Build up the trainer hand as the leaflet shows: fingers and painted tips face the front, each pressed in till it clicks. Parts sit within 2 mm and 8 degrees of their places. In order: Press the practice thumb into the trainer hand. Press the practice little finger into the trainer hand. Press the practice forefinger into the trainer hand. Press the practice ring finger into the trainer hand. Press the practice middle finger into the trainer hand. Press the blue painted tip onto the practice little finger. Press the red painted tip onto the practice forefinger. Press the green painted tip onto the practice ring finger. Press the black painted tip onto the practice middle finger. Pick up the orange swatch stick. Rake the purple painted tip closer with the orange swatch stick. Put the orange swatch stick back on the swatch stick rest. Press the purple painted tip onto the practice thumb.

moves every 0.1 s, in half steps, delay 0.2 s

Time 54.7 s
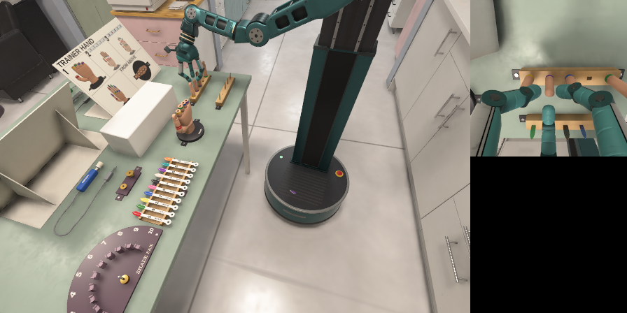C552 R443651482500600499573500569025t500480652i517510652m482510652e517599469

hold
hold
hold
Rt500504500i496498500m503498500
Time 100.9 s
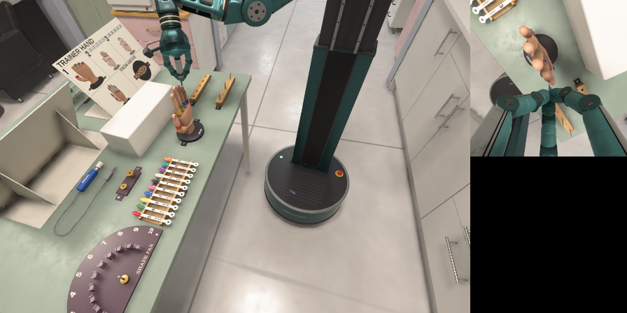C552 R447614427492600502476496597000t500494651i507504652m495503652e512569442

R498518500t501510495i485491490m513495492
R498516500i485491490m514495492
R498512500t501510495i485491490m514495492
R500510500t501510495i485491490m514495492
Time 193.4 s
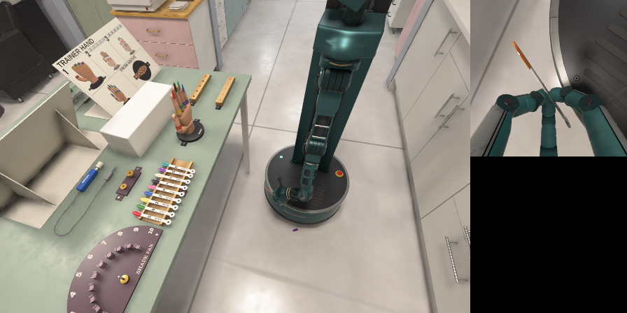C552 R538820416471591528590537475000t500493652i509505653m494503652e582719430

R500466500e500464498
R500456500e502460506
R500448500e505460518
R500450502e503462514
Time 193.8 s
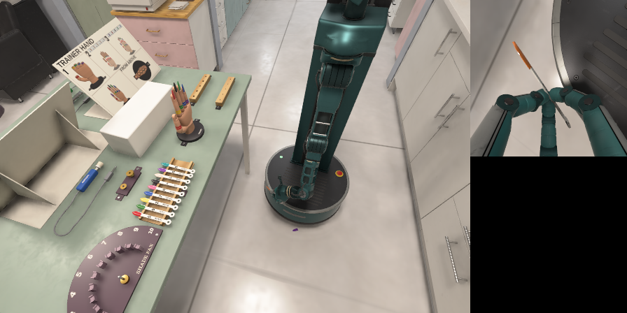C552 R538815416470591528590537475000t500493652i509505653m494503652e582714430

R500454502e502460506
R500458500e500458500
R500460500e500458498
R500458498e500458500
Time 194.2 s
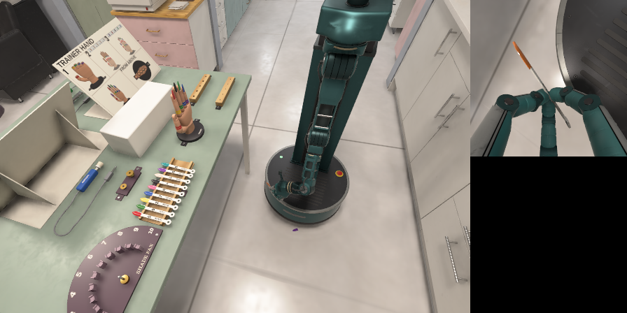C552 R538803416470591528590537475000t500493652i509505653m494503652e583702433

R500460498e500458496
R500460500e500460498
R500460500e500460498
R500460502e500460500
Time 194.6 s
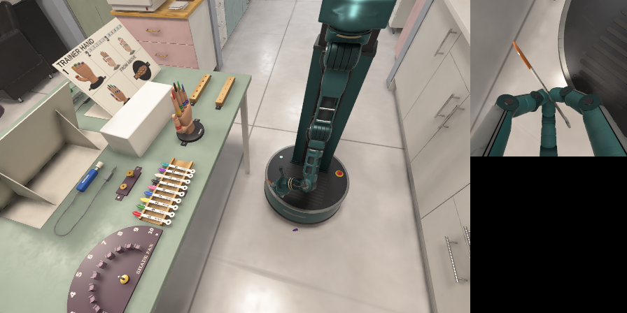C552 R538794416471591528590537475000t500493652i509505653m494503652e582693432

R500458500e500460502
R500460500e500460498
R500460500e500460498
R500460500e500460498
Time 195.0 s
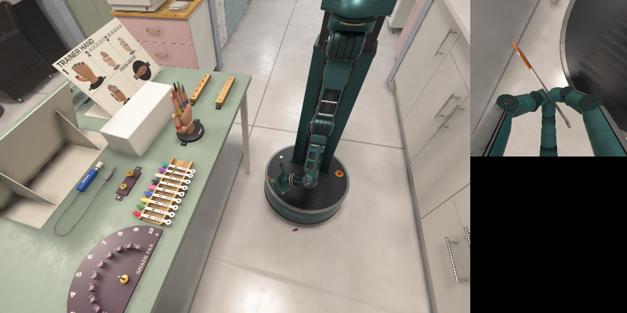C552 R538785416470591528590537475000t500493652i509505653m494503652e582684433

R500460500e500458498
R500460500e500458498
R500460500e500458498
R500458500e500458500
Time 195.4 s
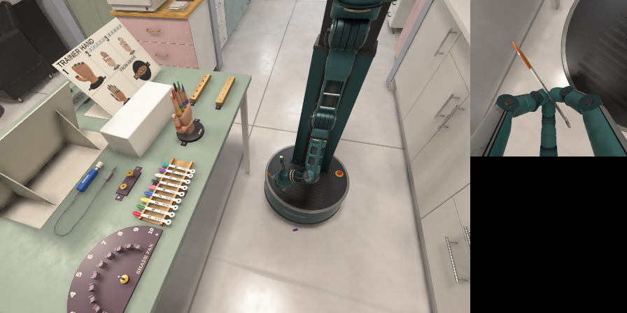C552 R538777416471591528590537475000t500493652i509505653m494503652e582677432

R500456500e500458502
R500460500e498458496
R500468500e495458484
R500476500e493462478
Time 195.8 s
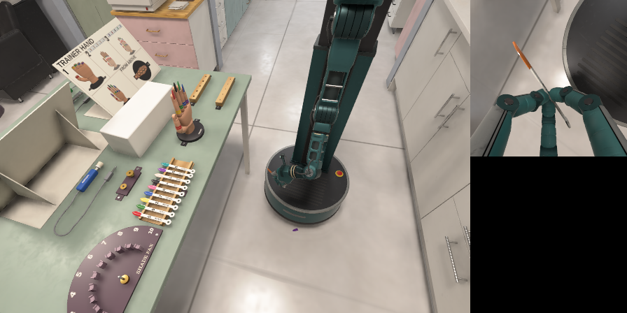C552 R538768416470591528590537475000t500493652i509505653m494503652e582668433

R500486500e496478488
hold
hold
hold
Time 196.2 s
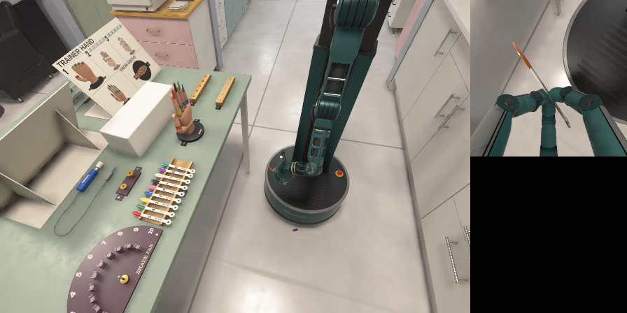C552 R538762416470591528590537475000t500493652i509505653m494503652e581660429

hold
R498484496502498498500
R496466494504498498500
R492444490508498496500
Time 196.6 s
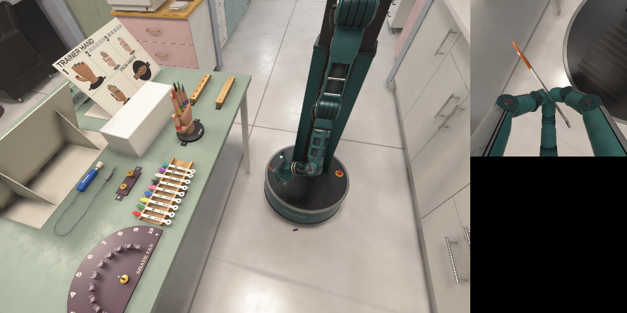C552 R538762416471591528590537475000t500493652i509505653m494503652e582661429

R487426481512496494500
R481416467514496495500
R478416457512498492500
R472418447510498490500
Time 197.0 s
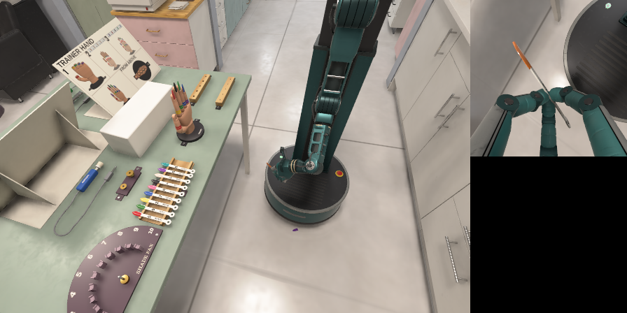C552 R536751413473590533591535479000t500493652i509505653m494503652e584662438

R466424441506498488500
R462426438504498490500
R460426440502498490500
R460428440500498490500
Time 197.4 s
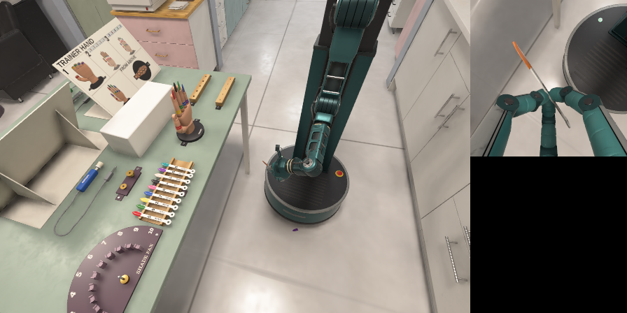C552 R530731401480590539594529483000t500493652i509505653m494503652e581661431

R458428444498498492500
R456428446498496492500
R454426448498496494500
R456422452496496494500
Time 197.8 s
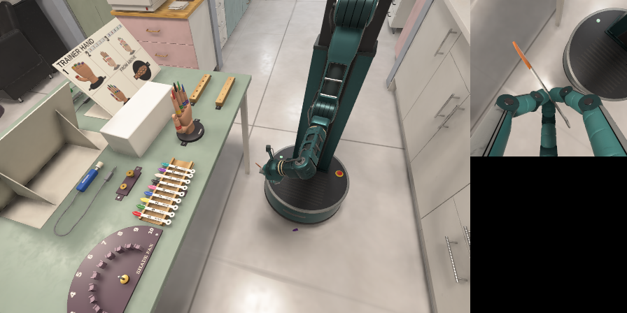C552 R521715388485591538596522485000t500493652i509505653m494503652e575658421

R458420456496494494500
R456420458496494496500
R455418462496494498500
R453418470498492498500
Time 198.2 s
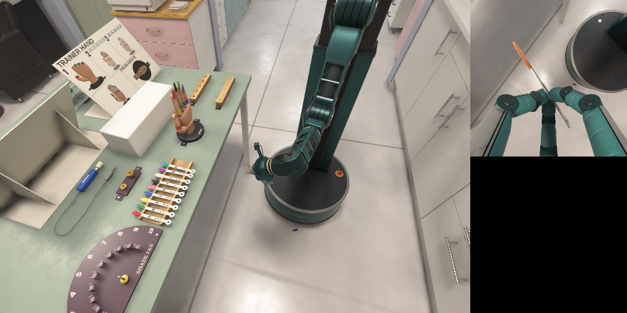C552 R512700379488593536598517488000t500493652i509505653m494503652e569655413

R449418474498492498500
R443420480496492498500
R439424486496492498500
R434426491498492500500
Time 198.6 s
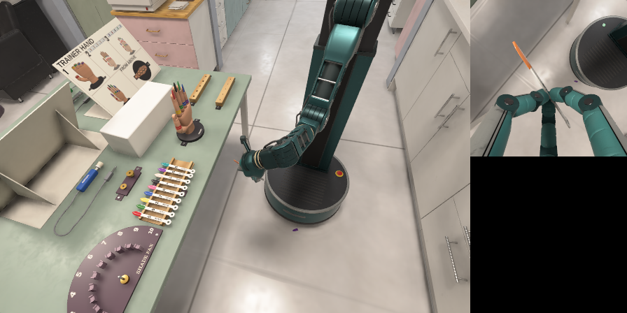C552 R501682372488594533599515493000t500493652i509505653m494503652e560649404

R430430497498492502500
R426432503498492502500
R426434505498490502500
R428440507498490502500
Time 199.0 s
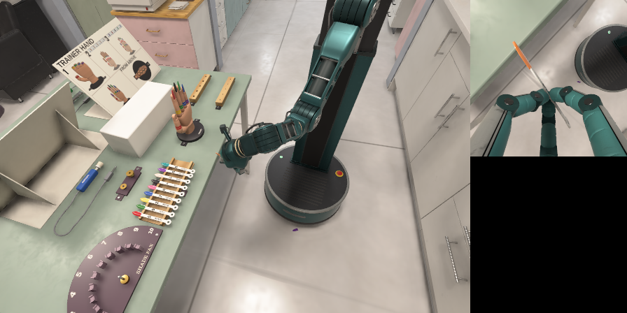C552 R487665370487594531599514499000t500493652i509505653m494503652e550641398

R431446511498490500500
R435458513496490498500
R437470514494490496500
R431484515492488492500
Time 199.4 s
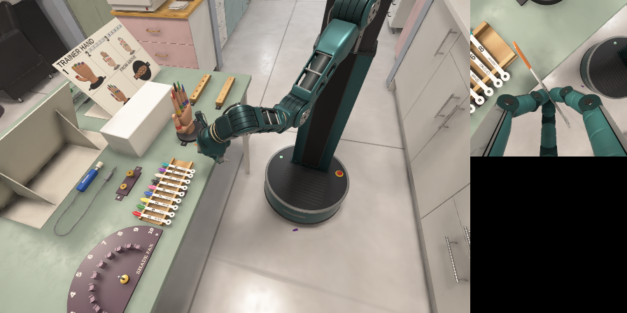C552 R469651372485595528599514507000t500493652i509505653m494503652e536630397

R423496517490486488500
R425510517491486486500
R433522513491488486500
R446538510492492488500
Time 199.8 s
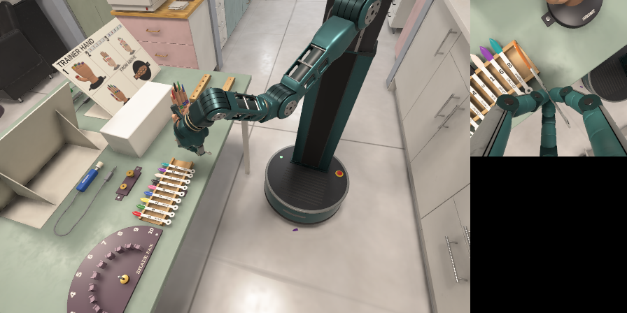C552 R453648375490597521599507515000t500493652i509505653m494503652e524620401

R458550506492494490500
R474552503494496494500
R488546502
R496536500
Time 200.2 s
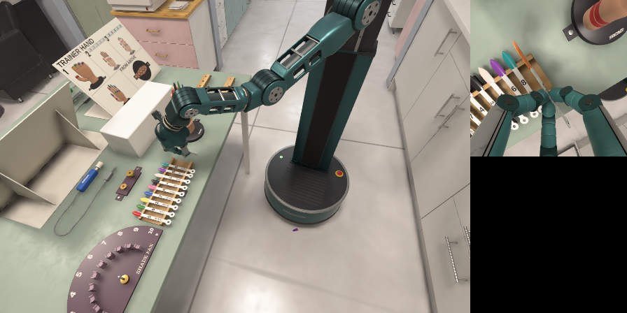C552 R443657377499599516598498521000t500493652i509505653m494503652e517611404

R500524500
hold
R502504500500498500500
hold
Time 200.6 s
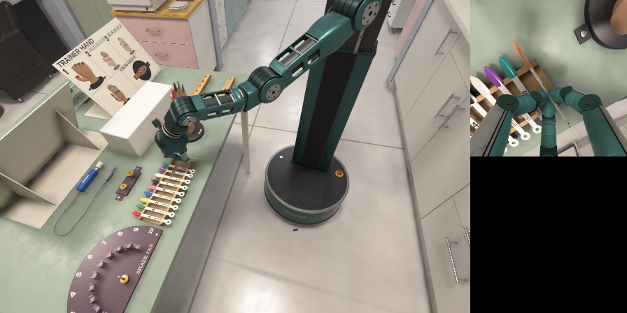C552 R442664377499599515598498521000t500493652i509505653m494503652e517612404

R500500500
R500500500
R500506500
R500512500
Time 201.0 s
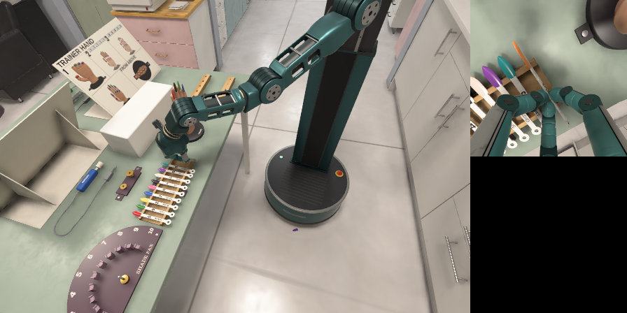C552 R442664378499599515597498522000t500493652i509505653m494503652e517612404

R500514500
R500514500
R500512500498502502500
R500508500
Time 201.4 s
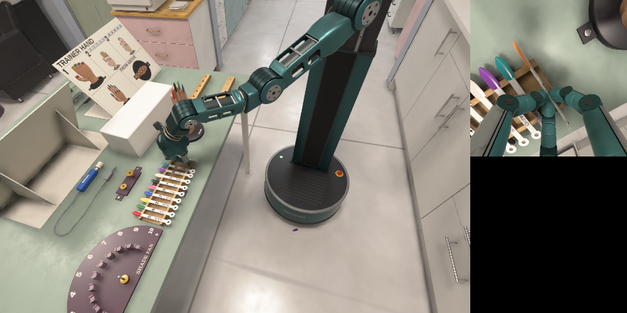C552 R442667378499599515597498522000t500493652i509505653m494503652e517612404

R500504500500500500500
hold
hold
R498500498t500512493i483490489
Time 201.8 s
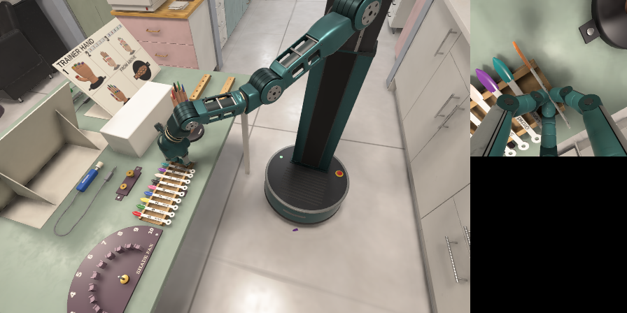C552 R442668377498599515598498522000t500493652i509505653m494503652e518613405

R498500496t500507495i488493492m509495493
R498500494t500498499i497498497m500500498
R498498494t500493501i504502500m494504501
R498498496t500492501i505503500m493504501
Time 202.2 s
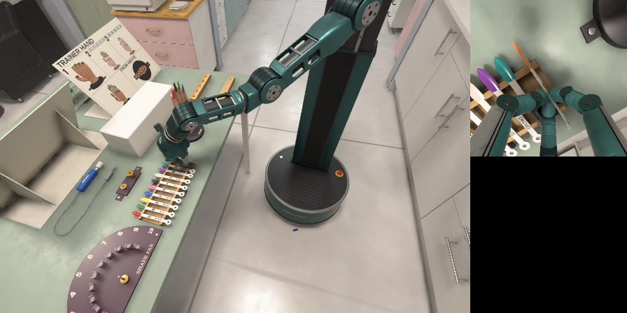C552 R441668377499599515598498522001t500492651i509505652m493504651e517612404

R500498496t500492501m493504501
R500498498t500496500m496502501
Rt500499500i501500500
Rt500501500
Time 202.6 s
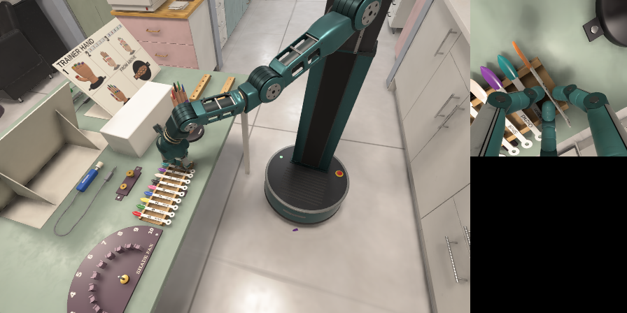C552 R441668376498599515598498522015t500484652i513508652m487507652e517610404

Rm501500500
hold
R500496500
R500492498
R500492496
R498494494
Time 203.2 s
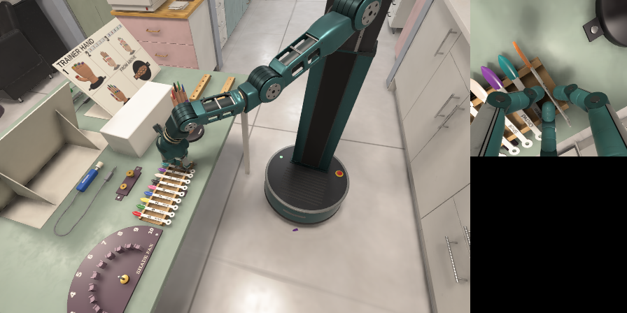C552 R441668376498599515598498522015t500484652i514508652m487508653e517610404

R498498494
R498500494
R498500494
R498498494
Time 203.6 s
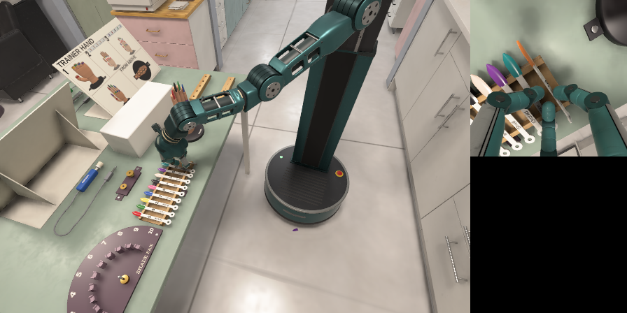C552 R441666375499599515598498522015t500484652i514508652m487508653e516608403

R500500494
hold
R500496498
R500492500
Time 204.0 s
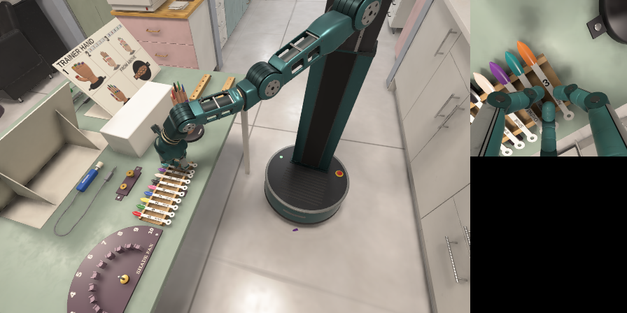C552 R440666374499599515598498522015t500484652i514508652m487508653e516606402

R500484500
R502480502
R500474504
R502476508
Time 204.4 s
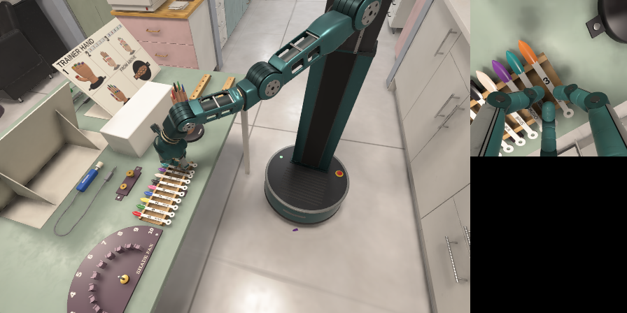C552 R440665374498599515598498522015t500484652i514508652m487508653e516606402

R502480506
R502488504
hold
hold
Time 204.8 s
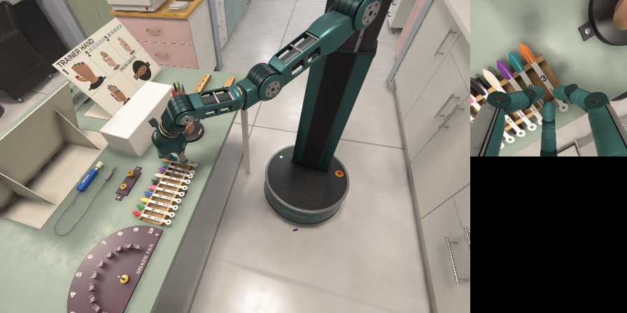C552 R441660375498599515598498522015t500484652i514508652m487508653e516608402

hold
hold
R514496499
R532492495
R556486492498502500500
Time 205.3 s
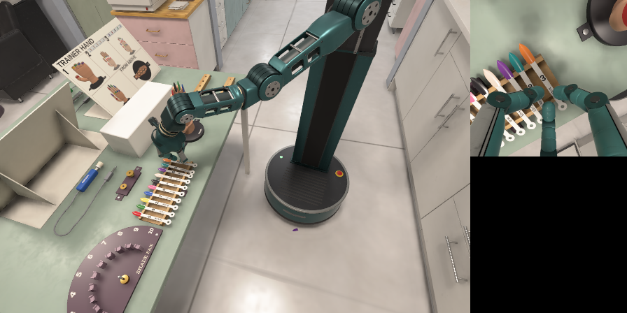C552 R441659375498599515598498522015t500484652i514508652m487508653e516608403

R578482491498504500500
R596486490498504500500
R604494490498504498500
R606506492496506498500
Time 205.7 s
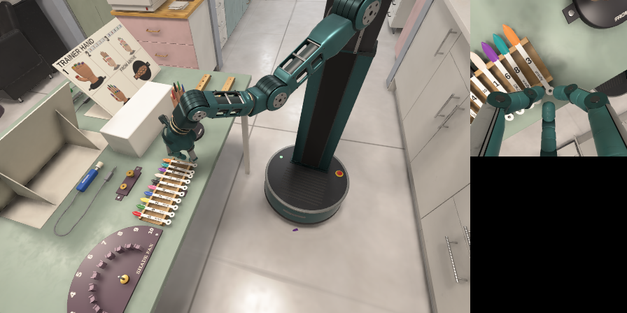C552 R455656373498599513598500520015t500484652i514508652m487508653e527624402

R606514492496506498500
R606524494498506496500
R602534498498506496500
R592546504496506498500
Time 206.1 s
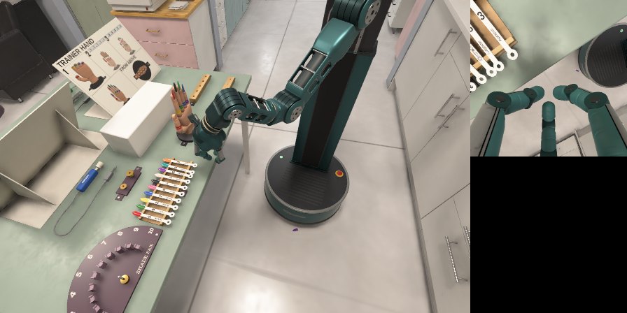C552 R475656371498599510599500517015t500484652i514508652m487508653e537635403

R580558509496506498500
R563574517496506498500
R549586524496506498500
R535596529496506498500
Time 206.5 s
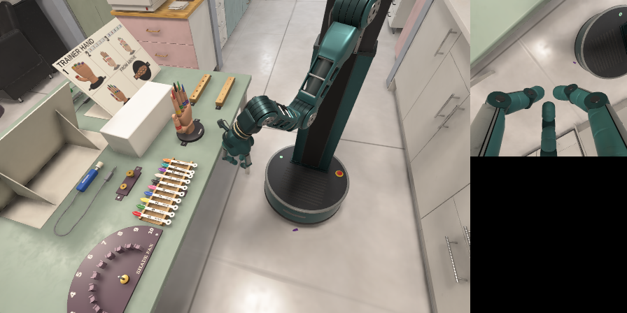C552 R496666371499600507599500512015t500484652i514508652m487508653e551647408

R525600531496504500500
R519602533496504500500
R519600533496506500500
R519598531
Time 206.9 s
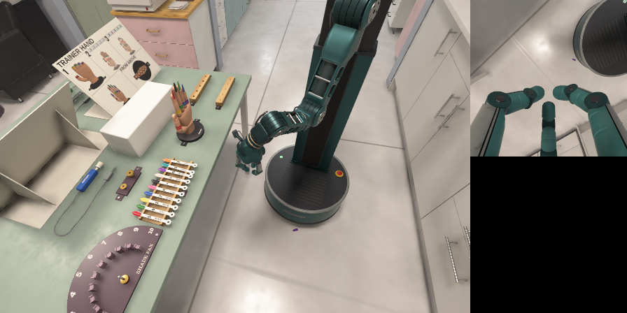C552 R504687377500600504600499508015t500484652i514508652m487508653e564656420

R517592531498504500500
R515580527496504500500
R513564521
R509544514498502502500
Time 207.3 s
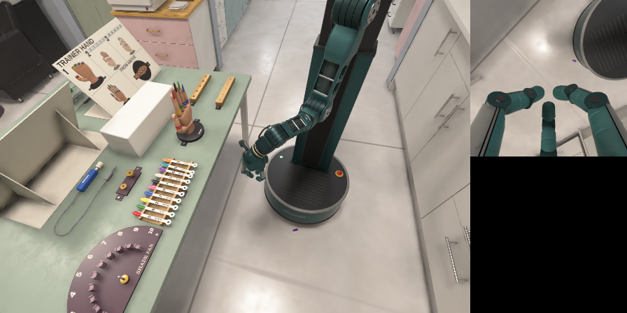C552 R508708384501600502600499505015t500484652i514508652m487508653e572660429

R506526508
R504512504
R500504502
hold
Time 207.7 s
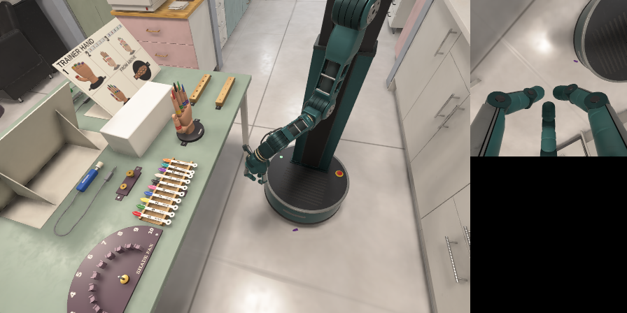C552 R510719387500600500600500503015t500484652i514508652m487508653e576661433

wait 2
Rt500490503i508505503m491505503
Rt500469507i527516507m472516507
Rt500449504i547527503m453527503
Rt500445498i551529497m450529497
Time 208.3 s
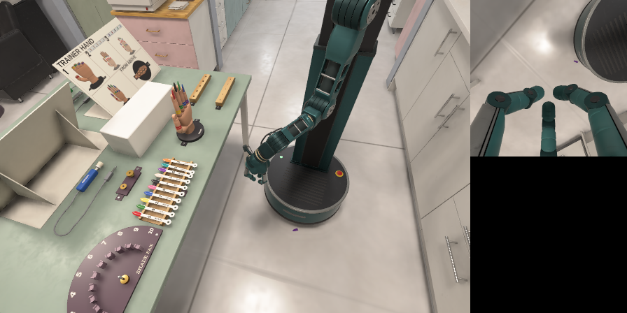C552 R510719388500600500600500503024t500480654i517510654m483510654e576661433

Rt500461494i537521493m463521493
Rt500477494
Ri507504497
hold
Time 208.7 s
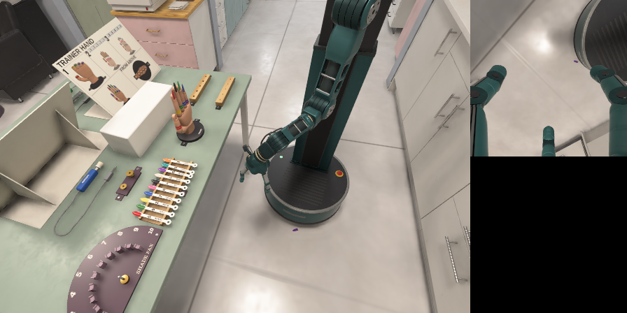C552 R510719388500600500600500503135t500424655i566538655m435538655e576661433

hold
R502500498t500502500i499500500m501500500
R514502495500502500500t500513500i494497500m506497500
R529506487500506500500t500514500i490494500m511494500
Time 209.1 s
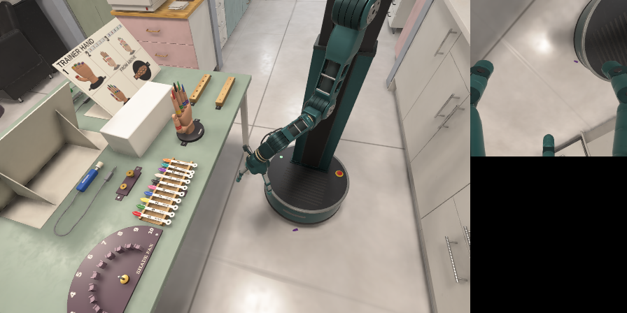C552 R510719388500600500600500503148t500414652i572542652m427542652e576661433

R551510476500510500500t500512500i490494500m510494500
R569514467500512500500t500507500i490494500m510494500
R584518461500514498500t500505500i490494500m510494500
R592520458500516498500t500505500i490494500m510494500
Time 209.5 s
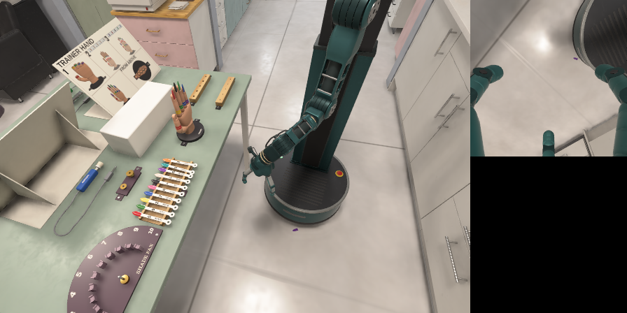C552 R517720384500600500600500499129t500428652i563536653m437537653e578661434

R596518454500516500500t500505500i490494500m510494500
R594518454500516500500t500507500i490494500m510494500
R592518456500516498500t500508500i490494500m510494500
R588518457498516498500t500509500i490494500m510494500
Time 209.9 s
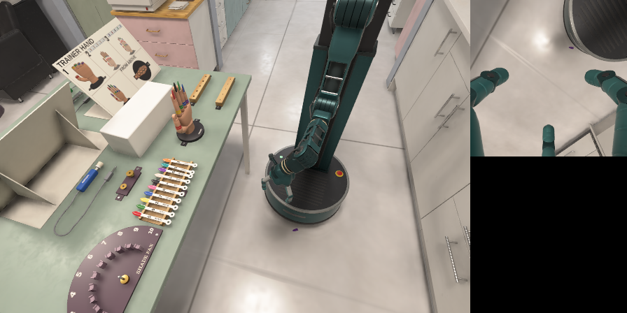C552 R536725375500600500599500487107t500435652i552530653m448530653e581661433

R576514463498514498500t500509500i490494496m510494496
R559510472500510496500t500508500i490494491m510494491
R541508480500506496500t500508500i490494487m510494487
R527506487500504498500t500511497i490494488m510494488
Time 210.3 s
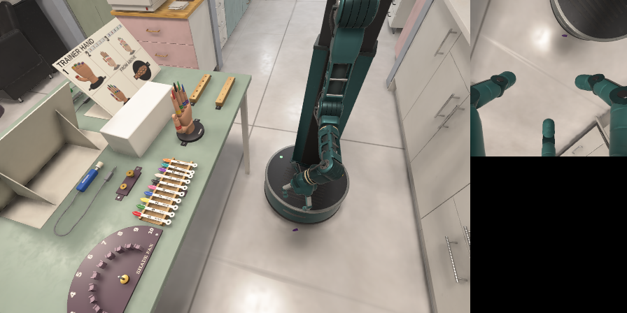C552 R555728366499600500597501476082t500445653i540523652m460523652e583660426

R514502493t500512492i490494492m510494492
Rt500512489i491495496m510494496
Rt500512487i492495499m508495499
Rt500511491i495497499
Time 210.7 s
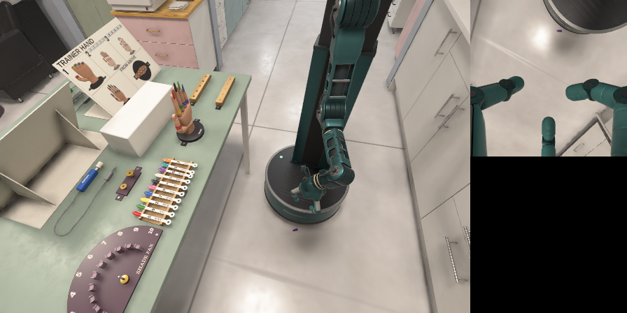C552 R562729363500600500596500472050t500460647i525515637m474515637e584659423

Rt500509495i497498500m503498500
Rt500506499 B496500500
Rt500505500 B484500500
Rt500505500 B469500500
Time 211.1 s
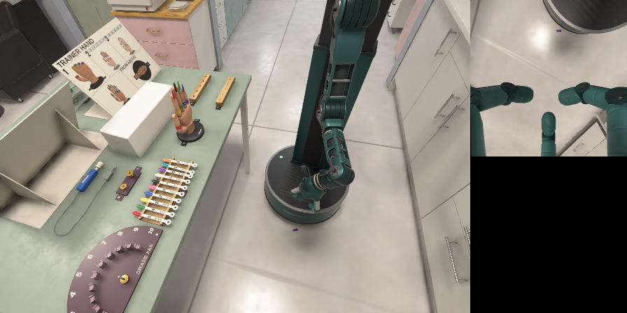C552 R562729363500600500596500473032t500472637i519511637m481511637e584659423

Rt500504499i498499499m502499499 B456500500
Rt500504498i496497497m504497497 B449500500
Rt500501500i500500499m499500500 B448500500
Ri501501501 B454500500
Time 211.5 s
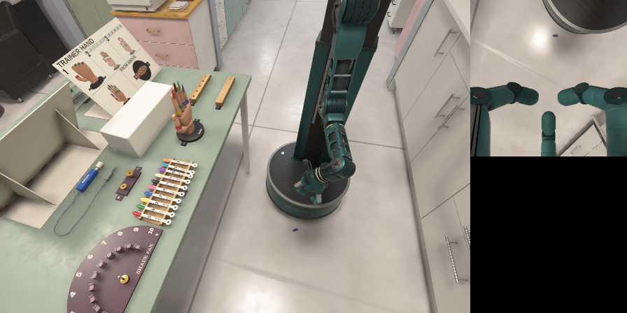C552 R566730373501600500596499473027t500478637i519511637m482511637e589659434

B467500500
B483500500
hold
hold
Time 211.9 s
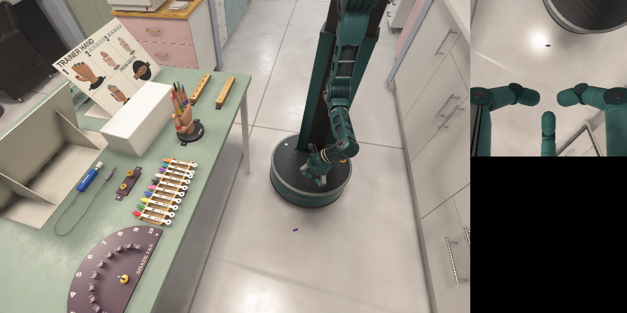C552 R575729392500600499596500473026t500479636i518510636m482511636e597659452

hold
hold
hold
hold
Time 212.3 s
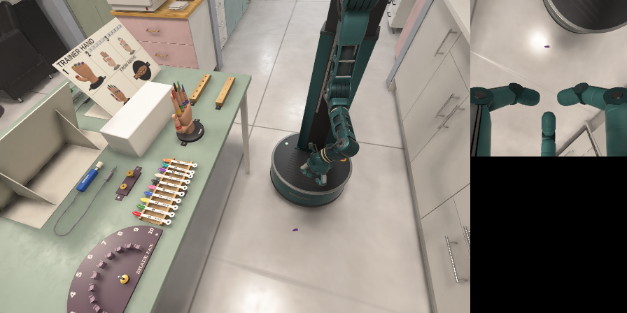C552 R575730393501600500596499473026t500479637i518511637m481511636e597659453

hold
hold
R500502500
R500506500e500506500
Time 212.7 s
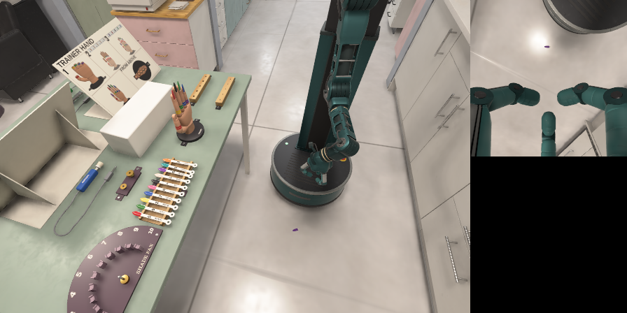C552 R575729393500600500596500473026t500479637i518511637m481511636e597659453

R500512500e500514500
R500520500e500522500
R500526500e500528500
R500532500e500532500
